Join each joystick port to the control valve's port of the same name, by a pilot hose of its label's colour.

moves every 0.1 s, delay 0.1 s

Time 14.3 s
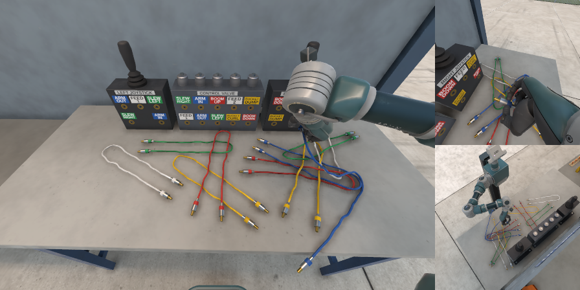C547 R558581344488585550598517495002t518535606i520559608m507545563r490544555l478542550e609541280 E500547

B506569495
B505566496
B505563497
B504559497
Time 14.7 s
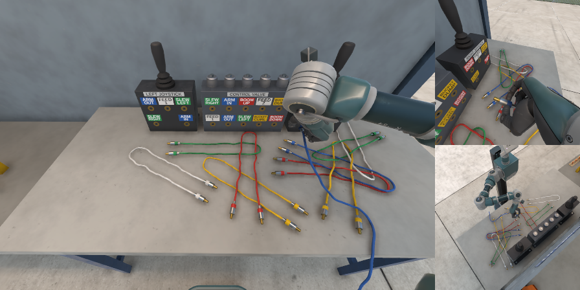C547 R559581344488586550598517495002t518535606i520559608m507545563r490544555l478542550e609542280 E500547

B504553497
B503548497
Rt503517490i502483489 B503542497
Rt504520488i503480487 B503536497
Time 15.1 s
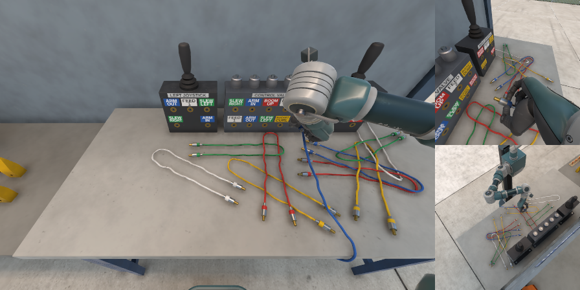C547 R559581344488585550598517495002t518535606i520559608m507545563r490544555l478542550e609542280 E500547

Rt504522485i504478484 B502528498
Rt504525483i506477483 B501521499
Rt503527480i506475480 B501514500
Rt502524484i505478484m500501499 B501507499
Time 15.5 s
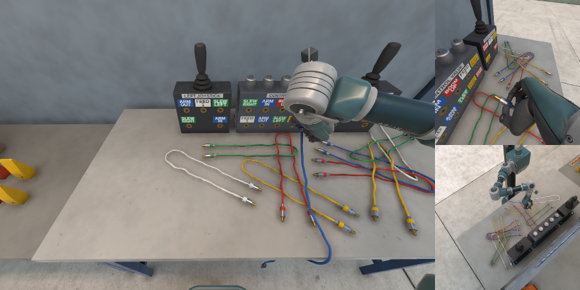C547 R559581344488586550598517494002t520535606i518559608m507545563r490544555l478542550e609542280 E500547

Rt502520488i505481487m500501498r499501498l500501499
Rt501516491i503484490
Rt501513493i503486492r500500499
Rm500500501r500500501l500499501
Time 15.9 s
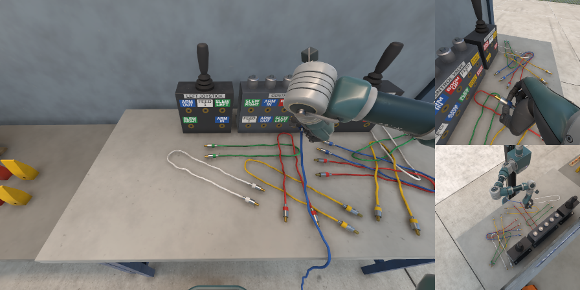C547 R559581344488585550598518494002t520535606i518559608m507546561r490544554l478543550e609542280 E500547

hold
hold
hold
hold
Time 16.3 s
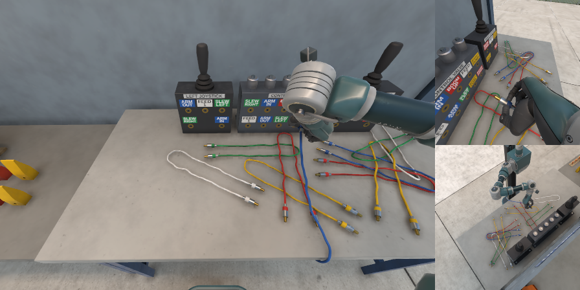C547 R558581344488585550598517495002t520535606i518559608m506546562r490544555l477542550e609541280 E500547

hold
hold
hold
hold
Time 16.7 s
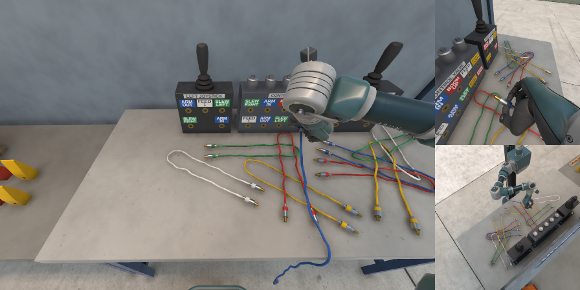C547 R558581344488585550598517495002t520535606i518559608m506546562r490544555l477542550e608541280 E500547

R498502500
R496505502e499497501
R494509505500500501500e498495502
R493512508500499503500e498498502
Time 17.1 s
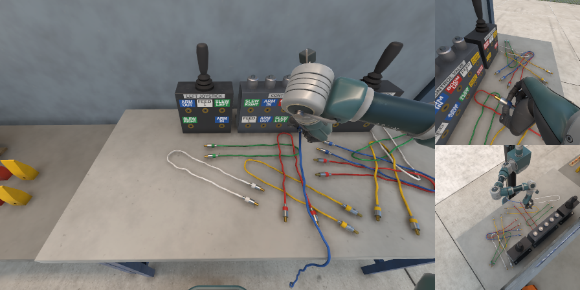C547 R558582344488585550598518495002t520535606i518559608m506546562r490544555l477542550e608541281 E500547

R492518511500498505500
R491523514499498506500
R490527519499498507500
R489531523499497507500
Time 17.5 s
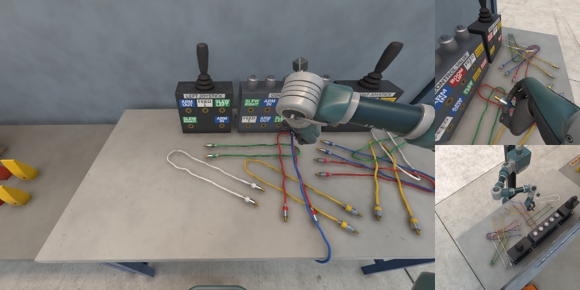C547 R555589349481585550597524496002t520535606i518559608m506546562r490544555l477542550e607542283 E500547

R488535526499497508500t501517490i504483489m500499501r500499500l501500500
R488537529500498508500t501520488i504481487
R490537531500498506500t501522485i505479484
R492534531500498504500t502525483i506476482
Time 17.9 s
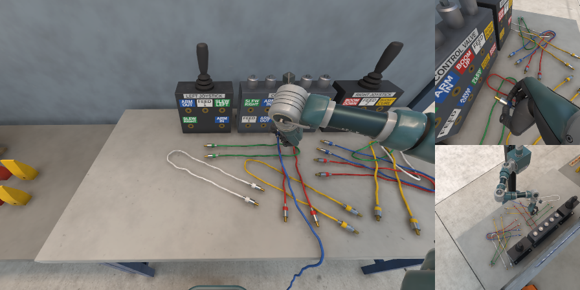C547 R550604360470583547594534499002t519535606i518559608m507545563r490543555l478542550e604549288 E500547

R494528527t503527480i506474479
R496522522t504528479i507474478
R498514516t503526481i506475480
R499508510t502522485i505477483m500501498r500501499
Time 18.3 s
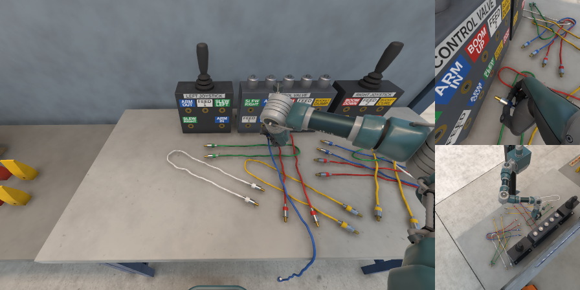C547 R548616372466582546593537501001t519536606i518559608m507545563r490543555l478542550e598554293 E500547

R499503504t501518489i504480487r500501498l500501499
Rt501514492i503484490m500501498
Rt501513493i503486491r499500500
Rm500500501r500500501l500500501
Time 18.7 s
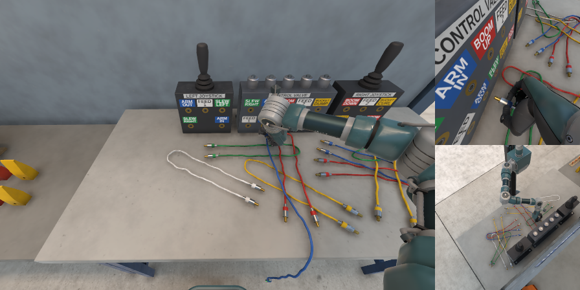C547 R548619375467582547593537501002t518535606i519559608m507546561r490544554l478543550e596556295 E500547

hold
hold
hold
hold
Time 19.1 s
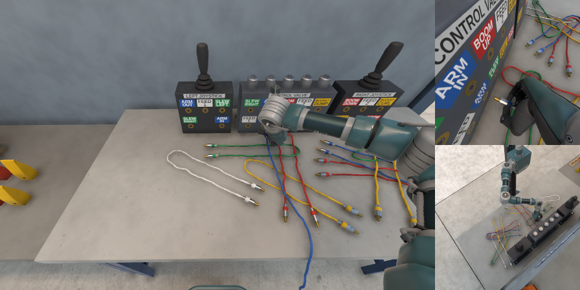C547 R548619375467582547593537501003t518535606i518559608m506546562r490544555l477543550e596556295 E500547

hold
hold
hold
R498501505497500500500
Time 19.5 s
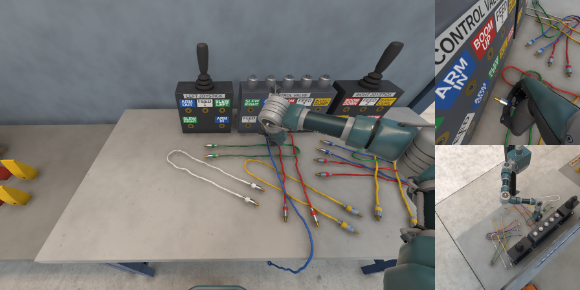C547 R548619375467582547593537501003t518535606i518559608m506546562r490544555l477543550e596556295 E500547

R497503509495500500500
R496503510495500500500
R498501508497501500500
R499499507
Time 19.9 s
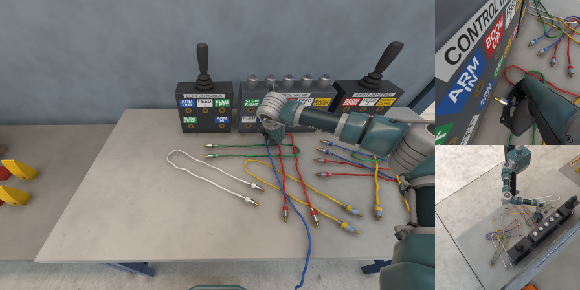C547 R547620378466584542593537499003t518535606i518559608m506546562r490544555l477543550e593556298 E500547

R499499505
R499500504
R499500503
hold
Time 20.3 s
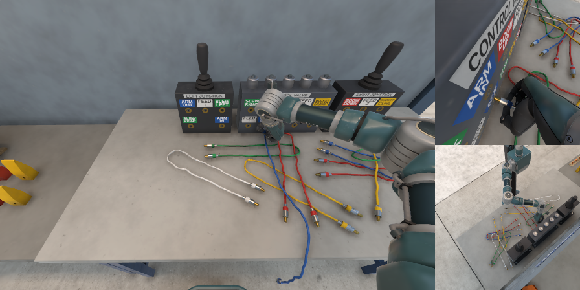C547 R547620381467585542593538498003t518535606i518559608m506546562r490544555l477543550e591556299 E500547

R499499500
Rt501515491i503485490m500499501l501499500
Rt501514492i503486491
Rt502517490i504483489
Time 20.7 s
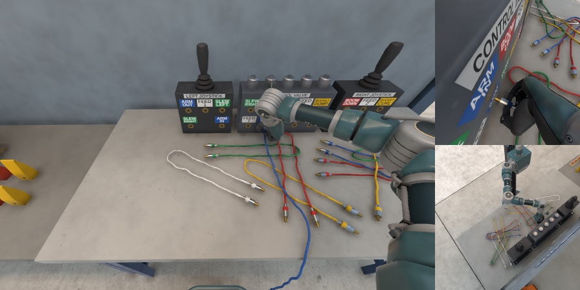C547 R547620381467585542593538498002t518535606i518559608m506546562r490544555l477542550e591556299 E500547

Rt503520488i504481486
R499499500500499500500t502516491i503484490m500500499
R499497502t502514492i503486491
R499496502500498500500t501515491i503485490
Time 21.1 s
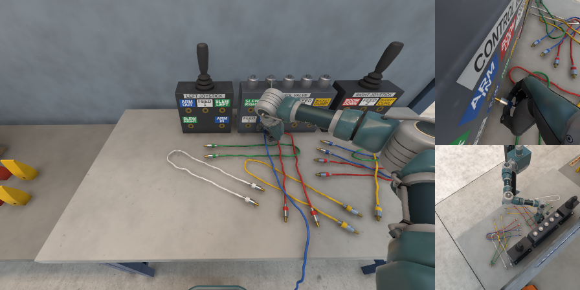C547 R547620381467585542593538498002t518535606i518559608m507545563r490544555l478542550e591556299 E500547

R498494502t502518489i503482487
R498495503500498500500t503521487i504479485m500500501
R497495506t504523485i505477483
R496495509t504526482i506475480
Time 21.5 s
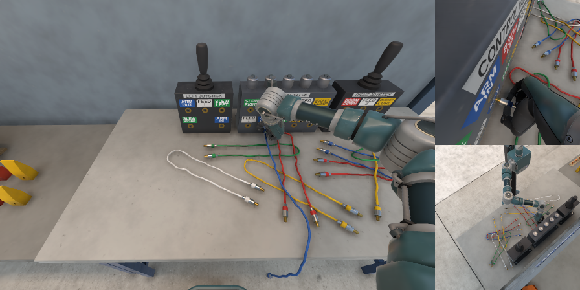C547 R547619382466585540593538500002t517535606i518559608m507545562r490544555l478542550e591556300 E500547

R495495512t505528479i507473477
R494495513t505528480
R493494514
R493495514i507472478
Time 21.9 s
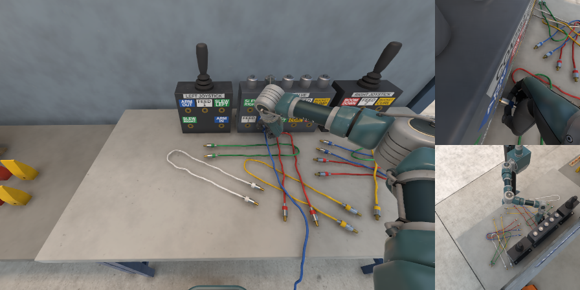C547 R546619385466585539593537500001t515537605i518561608m507545563r490544555l478542550e588556302 E500547

R494495514502499500500
R494494513
R496494512
R497495509
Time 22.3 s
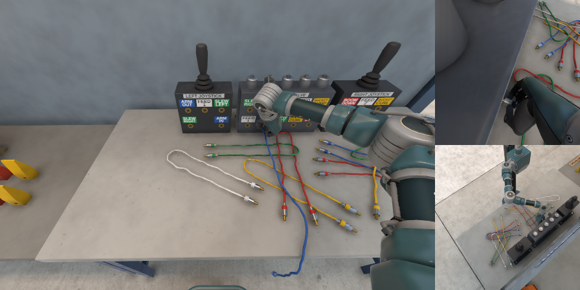C547 R546619387466585540593537499000t512539604i518563608m507545563r490544555l478542550e586556304 E500547

R498496504
R497497500
hold
hold
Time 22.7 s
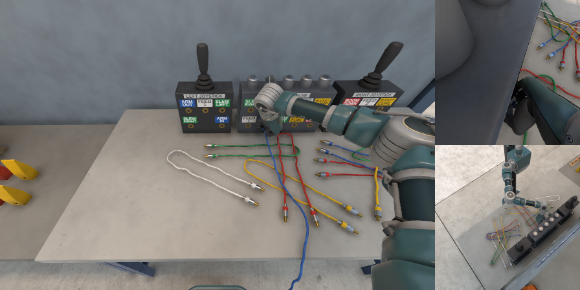C547 R546619387466585540593537500000t513539605i518563608m507545563r490544555l478542550e587556302 E500547

hold
hold
hold
hold
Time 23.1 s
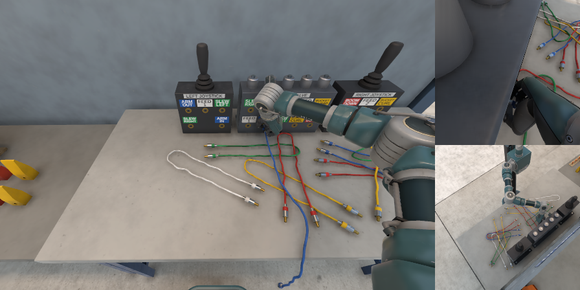C547 R546619387466585540593537500000t514539605i518563608m507545563r490544555l478542550e588556302 E500547

hold
hold
hold
hold
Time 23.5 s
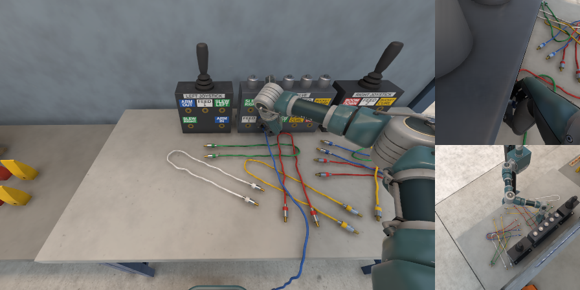C547 R546619386466585540593537500000t514539605i518563608m507545563r490544555l478542550e588556302 E500547

hold
hold
hold
hold
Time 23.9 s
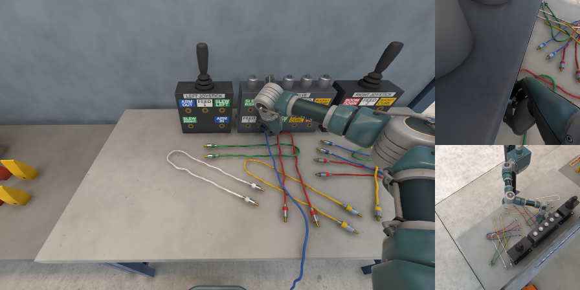C547 R546619386466585540593537500000t514539605i518563608m507545563r490544555l478542550e588556302 E500547

hold
hold
hold
hold
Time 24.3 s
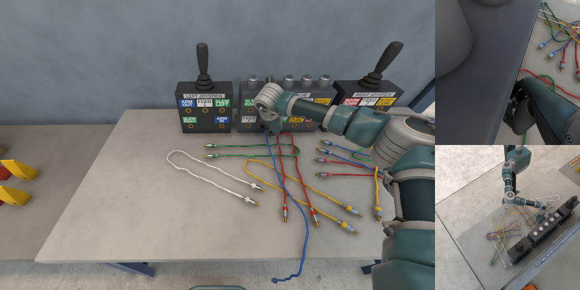C547 R546619386466585540593537500000t514539605i518563608m507545563r490544555l478542550e588556302 E500547

hold
hold
hold
hold
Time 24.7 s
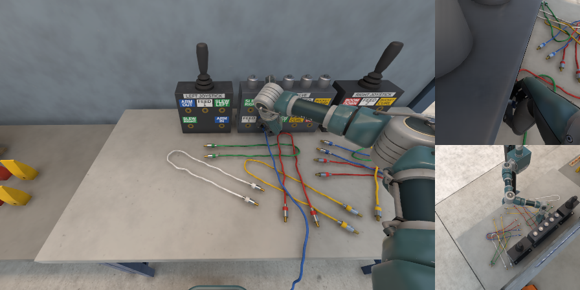C547 R546619386466585540593537500000t514539605i518563608m507545563r490544555l478542550e588556302 E500547

hold
hold
hold
hold
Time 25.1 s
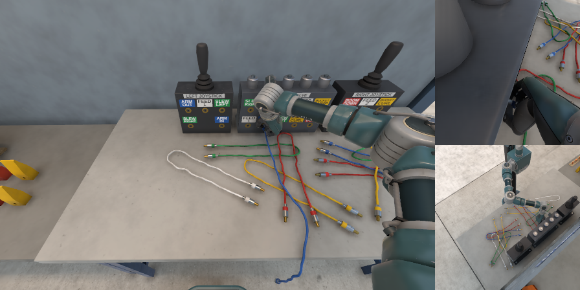C547 R546619386466585540593537500000t514539605i518563608m507545563r490544555l478542550e588556302 E500547

hold
hold
hold
hold
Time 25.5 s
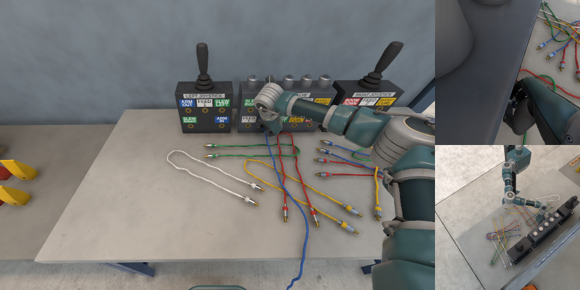C547 R546619386466585540593537500000t514539605i518563608m507545563r490544555l478542550e588556302 E500547

Rt507524481i507470478
hold
hold
hold
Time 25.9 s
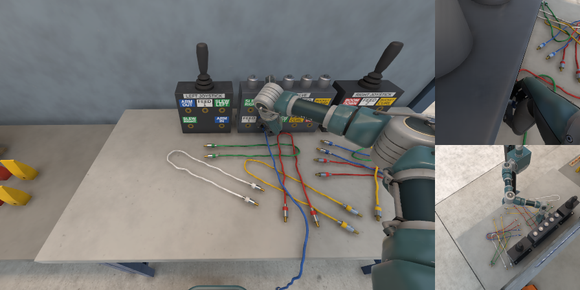C547 R546619386466585540593537500000t514539605i518563608m507545563r490544555l478542550e588556302 E500547

hold
hold
hold
hold
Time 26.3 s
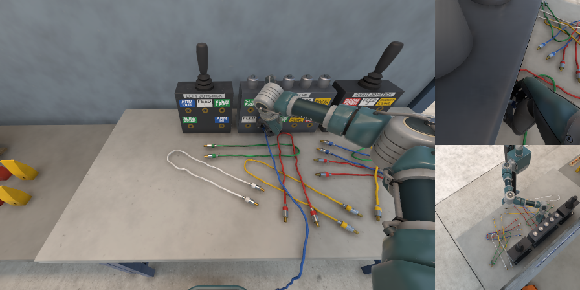C547 R546619386466585540593537500000t514539605i518563608m507545563r490544555l478542550e588556302 E500547

hold
hold
hold
hold
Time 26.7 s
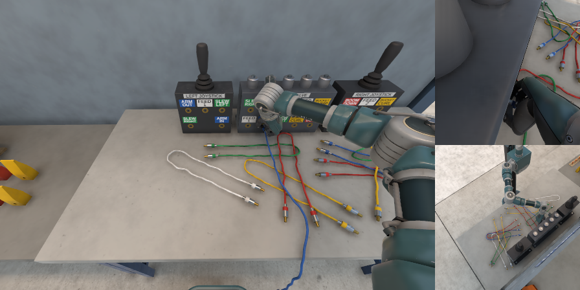C547 R546619386466585540593537500000t514539605i518563608m507545563r490544555l478542550e588556302 E500547

hold
hold
R498498499t505518487i505477486
R499498498t501506497i501492497
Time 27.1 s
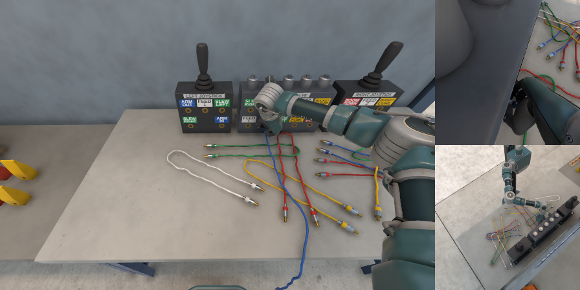C547 R546619386466585540593537500000t514539605i518563608m507545563r490544555l478542550e588556302 E500547

R499498497t500499500i500501500
R498498497t500499500
R498495495t500498500i500502500
R498490493t500498500i500501500
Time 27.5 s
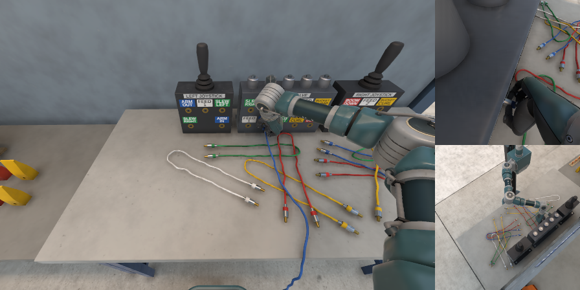C547 R546618386466585541593537501002t514537605i517565609m507545563r490544555l478542550e588556301 E500547

R496481488t500492500i499504499m500499502r500499502l500499501
R492475483500498499500t502492501m500499506r500499504l500499503
R485473477500489498500t503493501i500501498m500498507r500497507l501498506
R480476474501480496500i500498499m500499507r500499504l500500504
